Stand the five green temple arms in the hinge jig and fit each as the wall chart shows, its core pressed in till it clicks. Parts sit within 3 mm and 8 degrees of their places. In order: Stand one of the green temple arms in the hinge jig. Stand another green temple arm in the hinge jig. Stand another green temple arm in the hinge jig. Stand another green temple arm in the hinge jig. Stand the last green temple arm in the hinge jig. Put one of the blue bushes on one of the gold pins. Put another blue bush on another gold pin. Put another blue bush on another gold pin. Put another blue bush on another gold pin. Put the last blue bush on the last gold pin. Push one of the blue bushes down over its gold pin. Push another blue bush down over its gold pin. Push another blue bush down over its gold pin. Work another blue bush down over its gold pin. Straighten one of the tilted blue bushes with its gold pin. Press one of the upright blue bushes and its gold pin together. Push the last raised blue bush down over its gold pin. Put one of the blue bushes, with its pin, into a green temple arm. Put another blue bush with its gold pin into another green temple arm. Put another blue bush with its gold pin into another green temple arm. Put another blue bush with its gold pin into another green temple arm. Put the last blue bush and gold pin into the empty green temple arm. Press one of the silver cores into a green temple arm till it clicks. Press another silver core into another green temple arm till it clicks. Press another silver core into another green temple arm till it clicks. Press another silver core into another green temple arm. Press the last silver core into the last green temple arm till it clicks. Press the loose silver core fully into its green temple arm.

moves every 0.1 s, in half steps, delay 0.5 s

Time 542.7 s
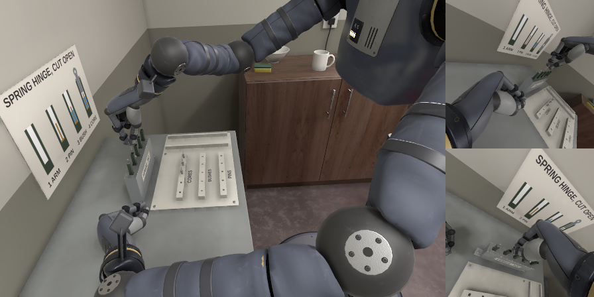C536 R443587383492600501401492507000t515540625i516553626m506544568r490541560l478540554e509562450 L455608349530534589595500468000t513461623i522452625m504451625r488449622l472447610e537567296

R502500500
R502502500
R502506500
R500508500
R500508500
R500508500
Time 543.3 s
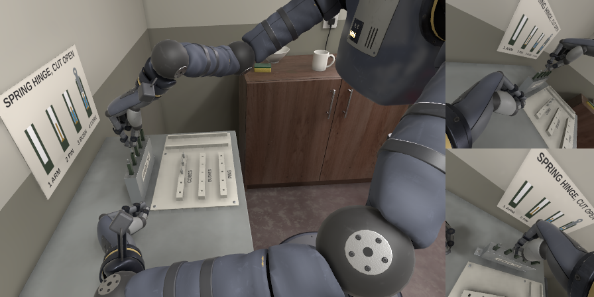C536 R443588383491600501401491507000t515540625i516553626m506544568r490541560l478540554e509563450 L455608349530534589595500468000t513461623i521452625m504451625r488449622l472447610e537567296

R500508500
R502506500
hold
R500500500
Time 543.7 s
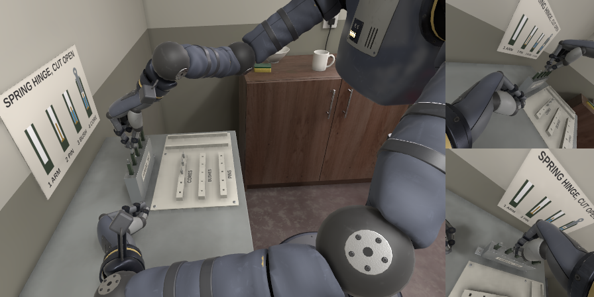C536 R443589383491600501401491507000t515540625i516553626m506544568r490541560l478540554e510563450 L455608349530534589595500468000t513461623i521452625m504451625r488449622l472447610e537567296

hold
hold
R500504500500508500500t501510496i501492497
R500510500500516500500t502516494i502486495m500500499
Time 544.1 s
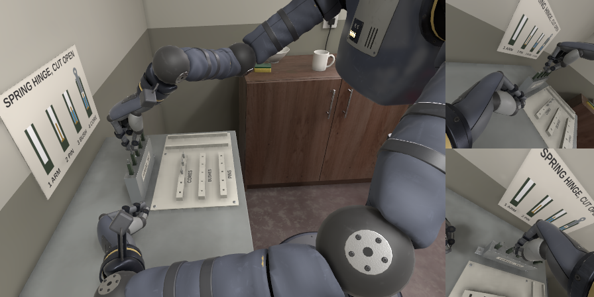C536 R443591383491600501401491507000t515540625i516553626m506544568r490541560l478540554e510564450 L455608349530534589595500468000t513461623i521452625m504451625r488449622l472447610e537567296

R502516500500514500500t503522491i504479491m500501498r500501499l501501499
R502518500500510500500i504478490m500500497r500501498l501501498
R502518500i504478490m500500497r500501497
R500520500m500501498l500501498
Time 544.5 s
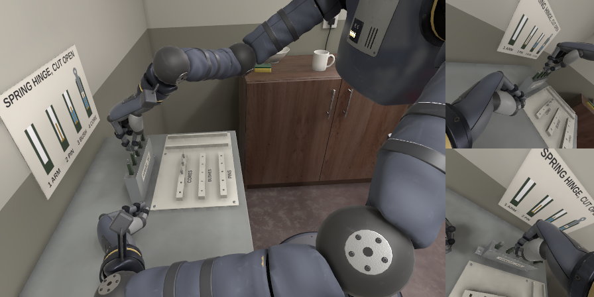C536 R443591383491600501401491508000t515540625i516553626m506544568r490541560l478540554e510564450 L455608349530534589595500468000t513461623i521452625m504451625r488449622l472447610e537567296

R500518500t505521491m500501498
hold
hold
R500508502
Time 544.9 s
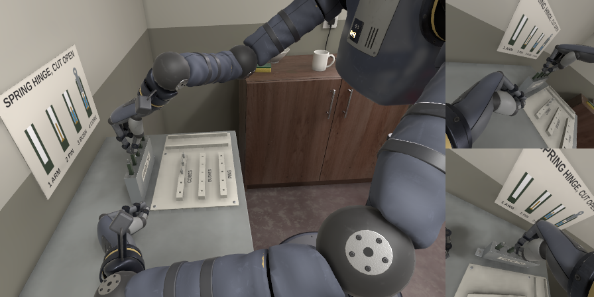C536 R443593383491600501402491517000t514542624i517553626m506544565r490542558l479541553e511565447 L455608349530534589595500468000t513461623i521452625m504451625r488449622l472447610e537567296

R500500502t504515494i502483493
R500500500t501505498i500494498
R500500500t500499500i501501500
R502498502t500499500i501502500
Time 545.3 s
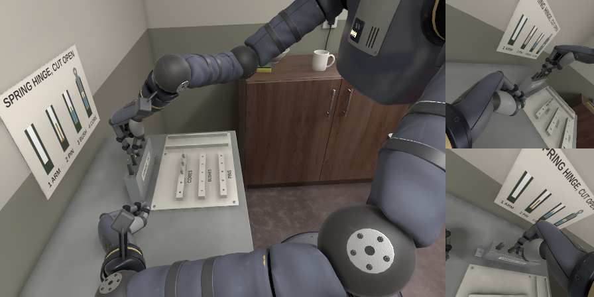C536 R443593383490600501402490517000t513543624i517553626m506545563r490543557l478542551e511565447 L455608349530534589595500468000t513461623i521452625m504451625r488449622l472447610e537567296

R500498502t500498500i500503500
R500496500t500496500i500504500
R500494500t501494500i499506499m500499505r500499502l500499501
R502490500i499504499m500499504r500498507l500498505
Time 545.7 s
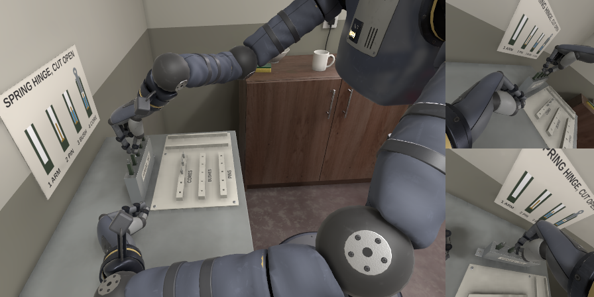C536 R443593383492600502402491517000t513541624i516554626m506545563r490543557l478542551e511565447 L455608349530534589595500468000t513461623i521452625m504451625r488449622l472447610e537567296

R508488502t501497500m500499507l500499504
R524490505i499500500m500500504r500499503l500499502
R543500510500498500500t501499500m500501504r500500502l500500502e509512526
R563522521500494500500m500500502r500500502e522528543
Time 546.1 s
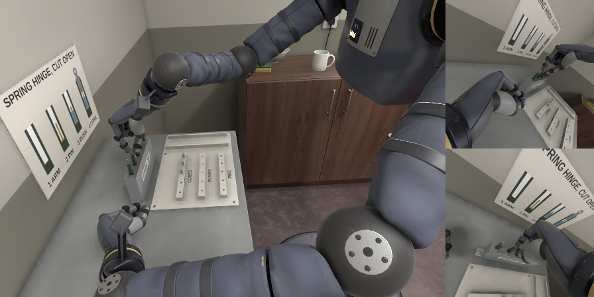C536 R443592383492600502402492517000t513537624i517559626m506544564r490542557l478541551e511565447 L455608349530534589595500468000t513461623i521452625m504451625r488449622l472447610e537567296

R578548532500492500500m500500502e539544558
R578566538500490500500m500500502r500500502l500500502e548546565
R570572536500488500500m500500502e550540565
R550562527500492498500l501499502e539528548
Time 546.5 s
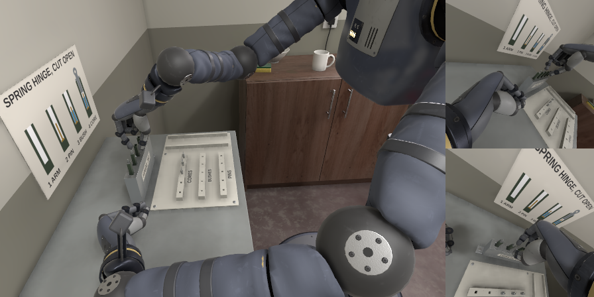C536 R450591384491600501402491516004t515534624i515561625m506544571r490540564l478540556e511566450 L455608349530534589595500468000t513461623i521452625m504451625r488449622l472447610e537567296

R529544514500496498500
R512524505
R502512502
hold
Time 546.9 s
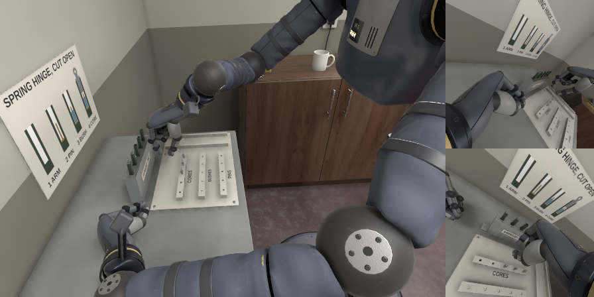C536 R465604391491600501401491509004t515534624i515561625m506544573r490540566l478540558e521575464 L455608349530534589595500468000t513461623i521452625m504451625r488449622l472447610e537567296

hold
hold
R500504500
R500510500 Li500498500
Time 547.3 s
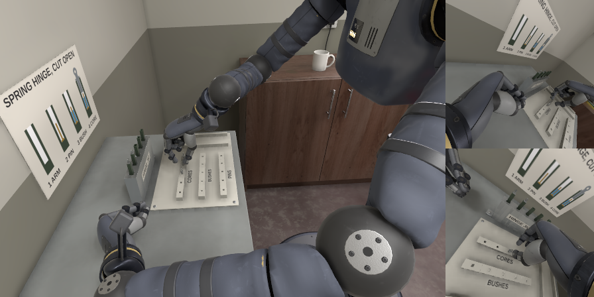C536 R469610393491600501401491507004t515533624i515561625m506544574r490540566l479539559e525578467 L455608349530534589595500468000t513461623i521452625m504451625r488449622l472447610e537567296

R500516500
R500518500
R500518500
R500516500 Li501497500
R500512500
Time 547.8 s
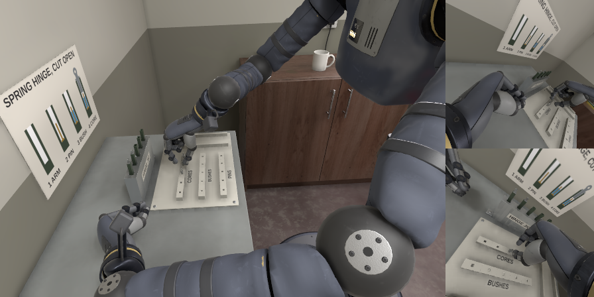C536 R469611394491600501401491507004t515533624i515561625m506544574r490540566l479539559e525578467 L455608349530534589595500468000t513461623i521452625m504451625r488449622l472447610e537567296

R500506500
R500504500
hold
R502500500t500505500i500496500
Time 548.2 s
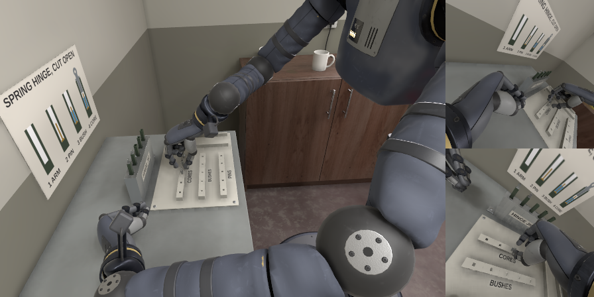C536 R469615394492600501401492507004t515533624i515561625m506544574r490540566l479539559e526579467 L455608349530534589595500468000t513461623i521452625m504451625r488449622l472447610e537567296

hold
Rt500505500i501495500 Li500498500
Rt500505500i501495500
Rt500504500i501495500
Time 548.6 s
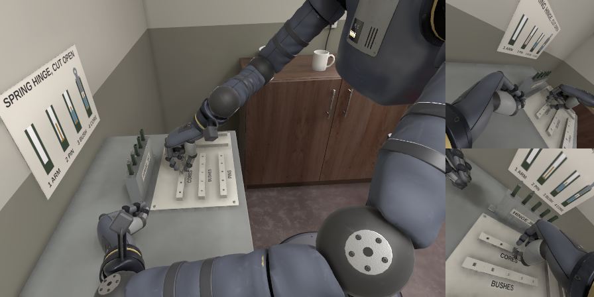C536 R468616393491600501401491507004t515533624i515561625m506544574r490540566l479539559e527579467 L455608349530534589595500468000t513461623i522452625m504451625r488449622l472447610e537567296

Rt500502500
Rt501504498i501495498m500500499r500500499l500500499
Rm500500497r500500497l500500498
Rt501508498i501494498l500500497
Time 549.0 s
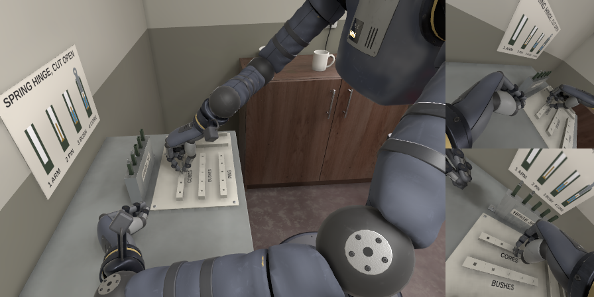C536 R469616393491600501401491507000t515539624i516556626m506544574r490540566l479539559e527579467 L455608349530534589595500468000t513461623i522452625m504451625r488449622l472447610e537567296

Rm500500497r500500497
Rt500507498m500500497r500500497l500501498
Rt500506498m500500497l500501498
hold
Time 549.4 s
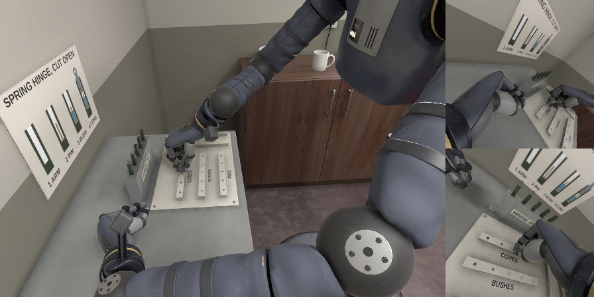C536 R469616393491600501401491507000t515540624i517554626m506544573r490540565l479539559e527579467 L455608349530534589595500468000t513461623i521452625m504451625r488449622l472447610e537567296

R498496500r499501499
R498490500
R490470499
R478446497
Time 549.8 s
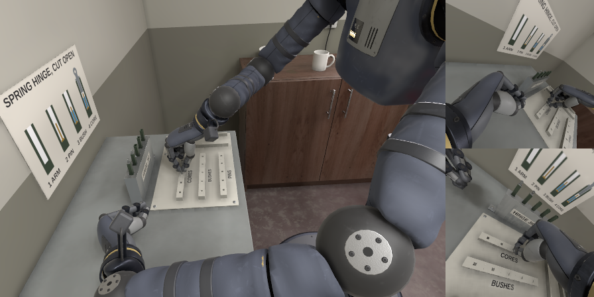C536 R469616393491600501401491507000t515541624i517554626m506544569r491540561l479540556e527579467 L455608349530534589595500468000t513461623i521452625m504451625r488449622l472447610e537567296

R462422496e459466490
R446402497
R434398496
R432412494
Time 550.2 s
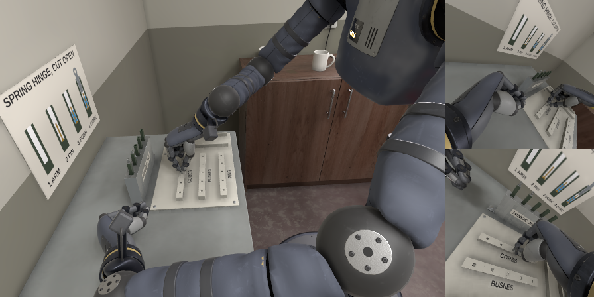C536 R468615394492600501401492507000t515541624i517554626m506544568r490541560l478540555e526579467 L455608349530534589595500468000t513461623i521452625m504451625r488449622l472447610e537567296

R434438496
R442468497
R456492498
R476504499
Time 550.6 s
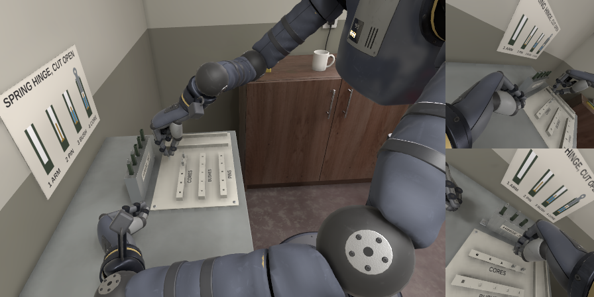C536 R458596393491600501401491507000t515541624i517554626m506544568r490541560l478540555e516570463 L455608349530534589595500468000t513461623i521452625m504451625r488449622l472447610e537567296

R490510501t502506499
R498510500
R502508500
R502506500
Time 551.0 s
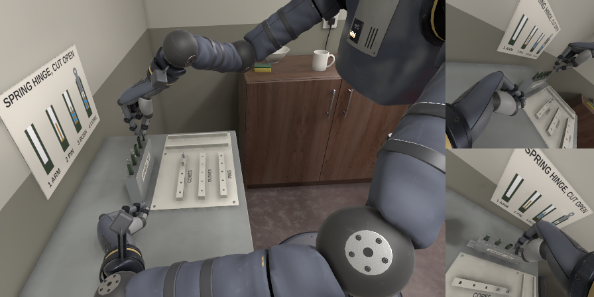C536 R445585392492600501401492507000t515541624i517554626m506544568r490541560l478540555e510563458 L455608349530534589595500468000t513461623i521452625m504451625r488449622l472447610e537567296

R500504500
hold
hold
hold
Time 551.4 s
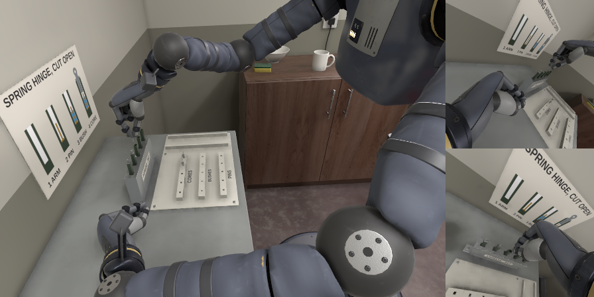C536 R443587392492600501401492507000t516541625i517554626m506544568r490541560l478540555e510564457 L455608349530534589595500468000t513461623i521452625m504451625r488449622l472447610e537567296

R502502502
R502504502
R502506500
R502508500
R500508500
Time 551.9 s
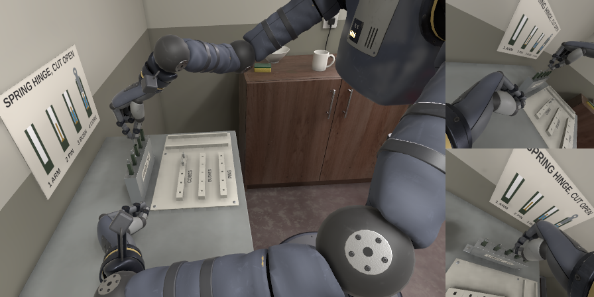C536 R443588392491600501401491507000t516541625i517554626m506544568r490541560l478540555e510564457 L455608349530534589595500468000t513461623i521452625m504451625r488449622l472447610e537567296

R500508502e498498506
R500508500
R500506500
hold
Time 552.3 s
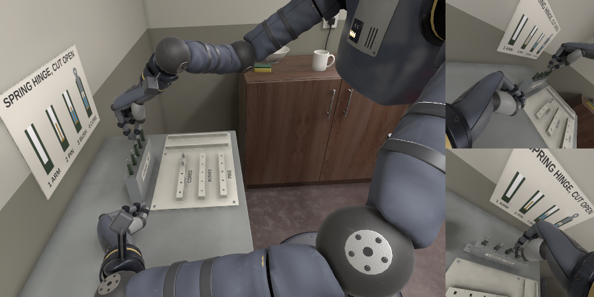C536 R443589392492600501401491507000t516541625i517554626m506544568r490541560l478540555e511564458 L455608349530534589595500468000t513461623i521452625m504451625r488449622l472447610e537567296

hold
hold
R500504500500508500500t501511496i501488496
R500510500500514500500t502518493i502482493m500500499r500501499l500501499
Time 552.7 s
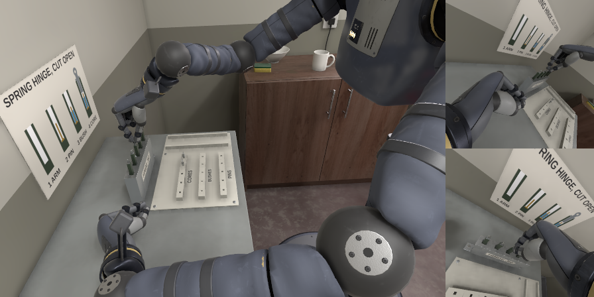C536 R443591392491600501401491507000t516541625i517554626m506544568r490541560l478540555e511564458 L455608349530534589595500468000t513461623i521452625m504451625r488449622l472447610e537567296

R500514500500514500500t503521491i504479491m500500497r500501498l500501498
R500516500500510500500i504478490r500501497
R502518500m500500497l500501498
R502522502m500501498r500501498
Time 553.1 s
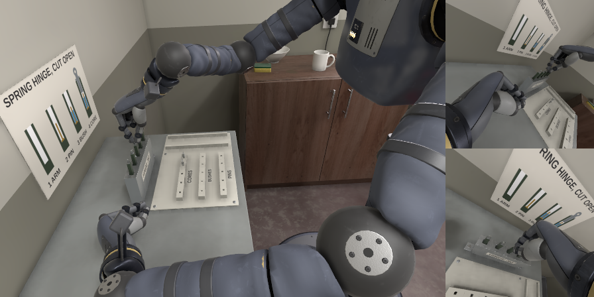C536 R443591392491600501401491510000t516541625i517554626m506544568r490541560l478540555e511565458 L455608349530534589595500468000t513461623i521452625m504451625r488449622l472447610e537567296

hold
hold
R500510500
R500502500t503515494i502483493l500500499
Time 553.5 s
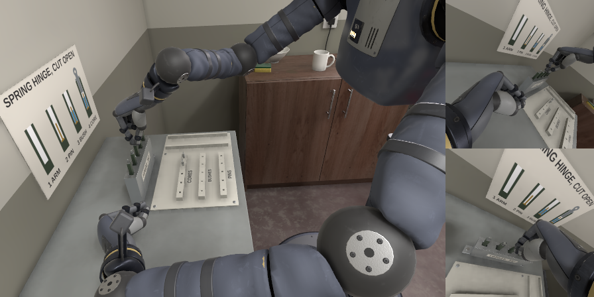C536 R443593392491600501402491517000t515543624i517554626m507544565r490542558l478541552e511566455 L455608349530534589595500468000t513461623i521452625m504451625r488449622l472447610e537567296

R500500500t501505498i500494498l500500499
R500500502t500499500i500501500l500500501
R500498502t500499500i501502500l500500501
Rt500498500i500503500
R500496500t500496500i500504500
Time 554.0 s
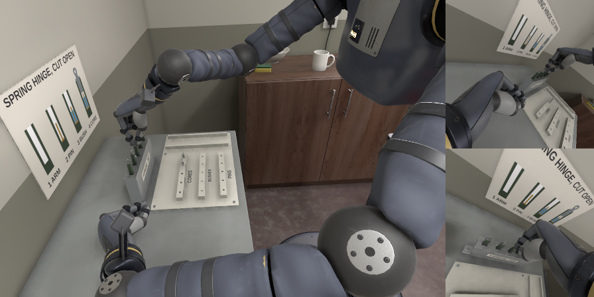C536 R443593392491600501402491517000t515542624i517554626m507545563r490543557l478542551e511566455 L455608349530534589595500468000t513461623i521452625m504451625r488449622l472447610e537567296

R500494500t500493500i499506500m500498503r500498503l501498502
R502492500i499504500m500498505r500499503l501499503
R508490502t501497500i499501500m500499507r500498506l501498505 Li500498500
R524490505r500499505l500500503
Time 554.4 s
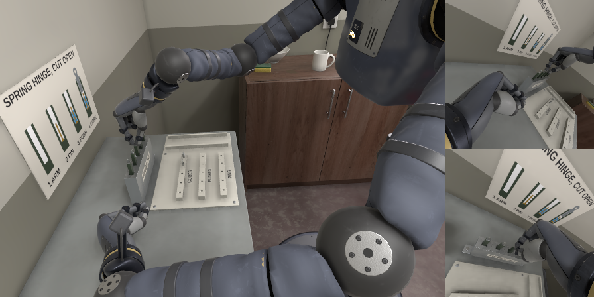C536 R443593392492600501402491517000t514540625i517556626m507545563r490543556l477542552e511566455 L455608349530534589595500468000t513461623i521452625m504451625r488449622l472447610e537567296

R542496508500498500500i500499499r500500504l500500503
R565522520500494500500i500499499m500500502r500500502
R580550532500492500500m500500502r500500502e543536562
R578566538500490500500m500500502l501500501
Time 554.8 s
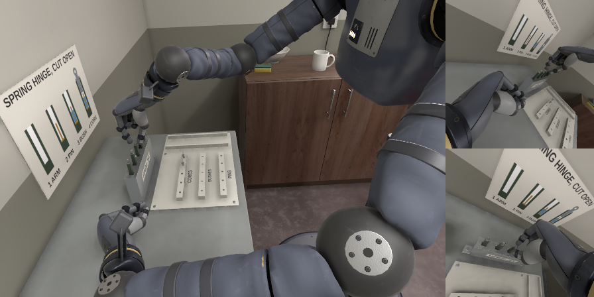C536 R443591392492600501402492517003t514534625i516561626m507543567r490542559l478540554e511565456 L455608349530534589595500468000t513461623i521452625m504451625r488449622l472447610e537567296

R568572538500488500500m500500502
R550562529500492498500
R527542515500496498500l500499501
R510524505
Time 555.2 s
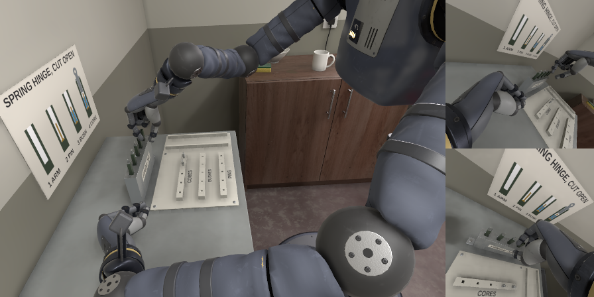C536 R454594395491600501401491514003t515534625i516560625m507543572r490541564l478540558e517571464 L455608349530534589595500468000t513461623i521452625m504451625r488449622l472447610e537567296

R502512502
R500506500
hold
hold
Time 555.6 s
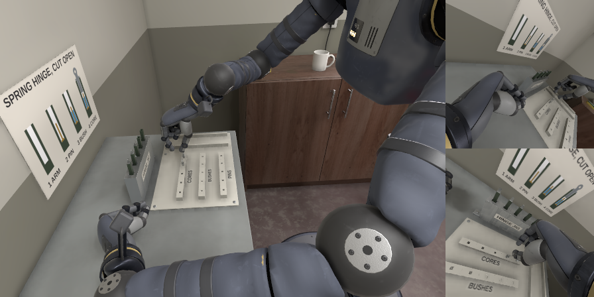C536 R467608402491600500401491508003t515534625i516560625m507543574r490541565l479540559e527577475 L455608349530534589595500468000t513461623i521452625m504451625r488449622l472447610e537567296

hold
R500504500
R500508500
R502514500
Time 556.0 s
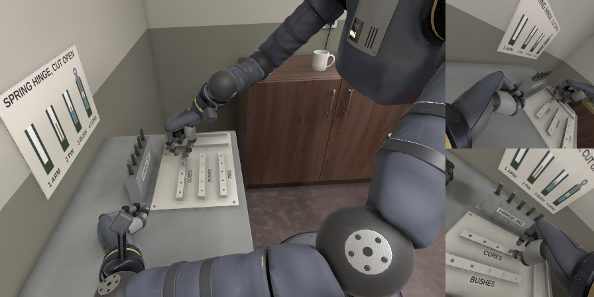C536 R468610402491600501401491507003t515534625i516560625m507543574r490541566l478539559e527577475 L455608349530534589595500468000t513461623i521452625m504451625r488449622l472447610e537567296

R502518500
R500520500
R498516500
R500510500
R500506500 Li501497500
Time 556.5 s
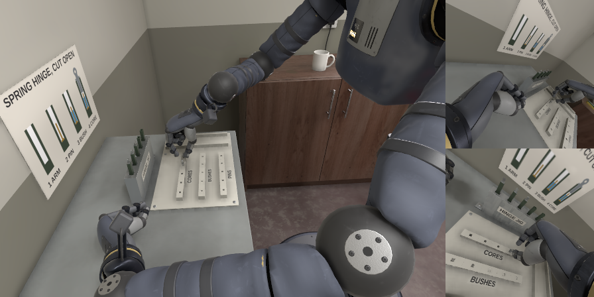C536 R468612402492600501401492507003t515534625i516560625m507543574r490541566l478539559e528578475 L455608349530534589595500468000t513461623i521452625m504451625r488449622l472447610e537567296

R500504500
hold
hold
Rt500505500i500496500
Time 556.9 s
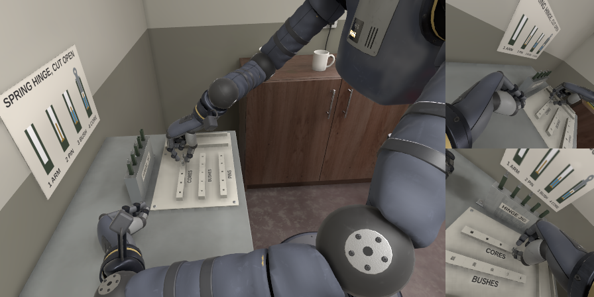C536 R468615402492600501401492507003t515534625i516560625m507543574r490541566l478539559e529579475 L455608349530534589595500468000t513461623i521452625m504451625r488449622l472447610e537567296

hold
Rt500505500i501496500
Rt500505500i501495500
Rt500505500 Li500498500
Rt500501500i500496500
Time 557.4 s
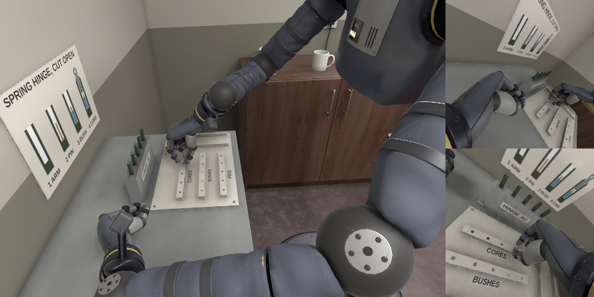C536 R468616402492600501401492507003t515534625i516560625m507543574r490541566l478539559e529579475 L455608349530534589595500468000t513461623i522452625m504451625r488449622l472447610e537567296

Rt500505498i500496498m500501499l501500499
Rt501506497i501495497m500500497r500500497l501500497
Rt501509498i501494498m500500497
Rm500500497r500500497l500500497
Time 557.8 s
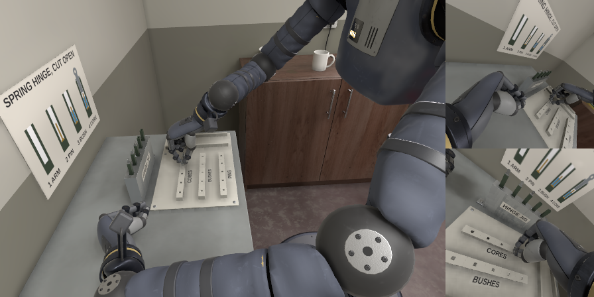C536 R468616402492600501401492507000t515540625i517555626m507543574r490541566l478539559e529579475 L455608349530534589595500468000t513461623i522452625m504451625r488449622l472447610e537567296

Rt500507498m500500497r500500497l500501498
Rm500500497r500501498
hold
R500496502
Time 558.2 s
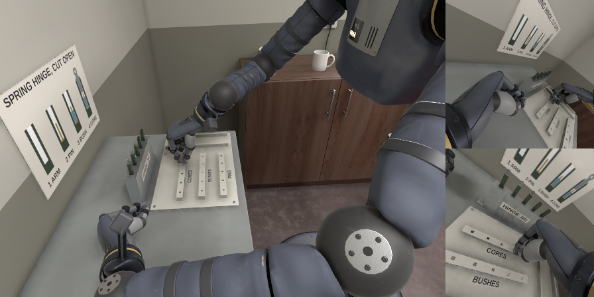C536 R468616402492600501401492507000t515541624i516554625m507543572r490541564l479539558e529579475 L455608349530534589595500468000t513461623i521452625m504451625r488449622l472447610e537567296

R498490500e492492504
R490470499
R478446497
R462422496
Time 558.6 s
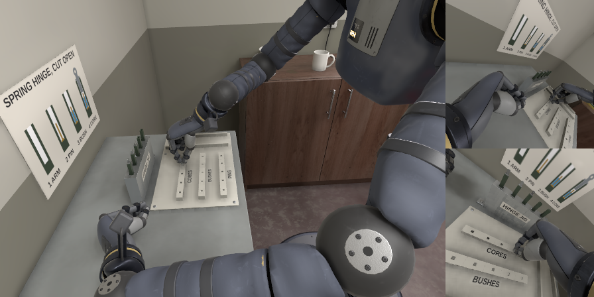C536 R468616402492600501401492507000t515541625i516555626m507543568r490541561l479540555e529579475 L455608349530534589595500468000t513461623i521452625m504451625r488449622l472447610e537567296

R446402495
R436400496e443452477
R432412496
R434436498
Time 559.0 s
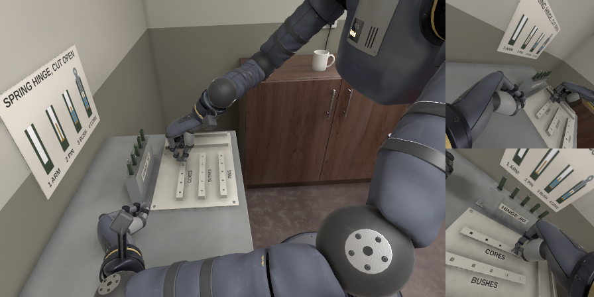C536 R466611402491600501401491507000t515541625i516555626m507543568r490541561l479540555e526576474 L455608349530534589595500468000t513461623i521452625m504451625r488449622l472447610e537567296

R444468497
R458492498
R476504497
R490510499
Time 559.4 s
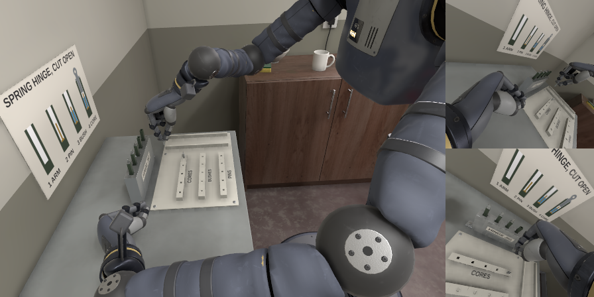C536 R452589401492600501401492507000t515541625i516555626m507543568r490541561l479540555e515567469 L455608349530534589595500468000t513461623i521452625m504451625r488449622l472447610e537567296

R498512500t501506499m500501499r500500499l500500499
R500510502
R500506502
hold
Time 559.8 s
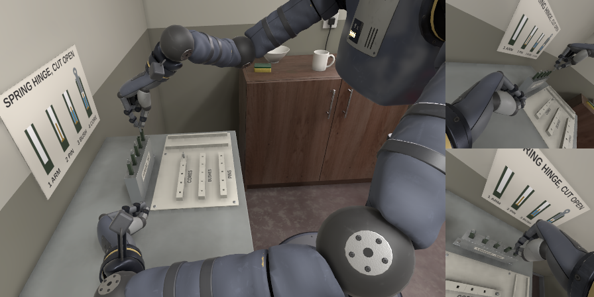C536 R443585401492600501401492507000t515541625i516555626m507543568r490541561l479540555e511563466 L455608349530534589595500468000t513461623i521452625m504451625r488449622l472447610e537567296

hold
hold
hold
R502502498
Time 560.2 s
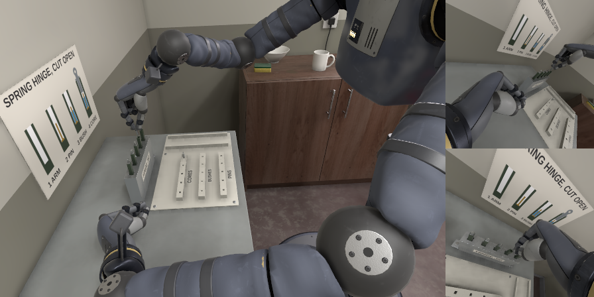C536 R442587401492600501401492507000t515541625i516554626m507544567r490541560l478540554e511564466 L455608349530534589595500468000t513461623i521452625m504451625r488449622l472447610e537567296

R502504498
R502506498
R502506498
R502508498
R500508500
R500508500
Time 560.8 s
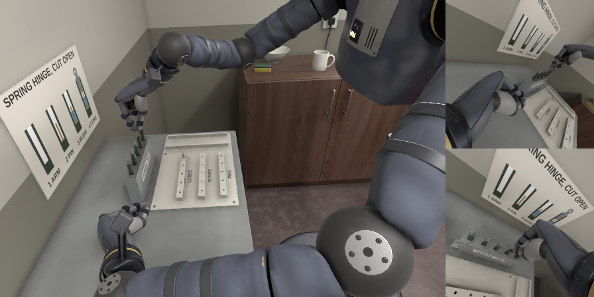C536 R442588400492600501401492507000t515541625i516554626m507544567r490541560l478540554e512564465 L455608349530534589595500468000t513461623i521452625m504451625r488449622l472447610e537567296

R500506500
R500504500
hold
hold
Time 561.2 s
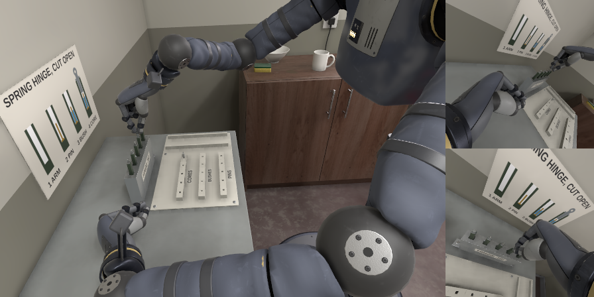C536 R443590400492600501401492507000t515541625i516554626m507544567r490541560l478540554e512565465 L455608349530534589595500468000t513461623i521452625m504451625r488449622l472447610e537567296

hold
R502504500500508500500t502511496i502488496
R502510500500516500500t503518493i503481492r500501499
R500516500500514500500t503521491i504478490m500500498r500501498l500501498
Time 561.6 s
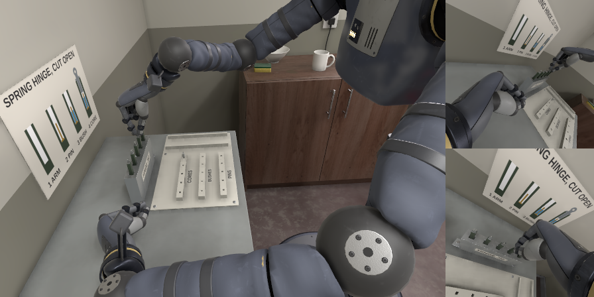C536 R442591400492600501401492507000t515541625i516554626m507544567r490541560l478540554e512565465 L455608349530534589595500468000t513461623i521452625m504451625r488449622l472447610e537567296

R500518500500508500500i501478489m500500497r500501498
R498516502t504516493i499489494r499501498l500501498
R496514502500502500500t507514494m500501498r499501498
R496512504t507509497i500495498m500500499
Rt508503500i500501501m500500501r500499501l501500501
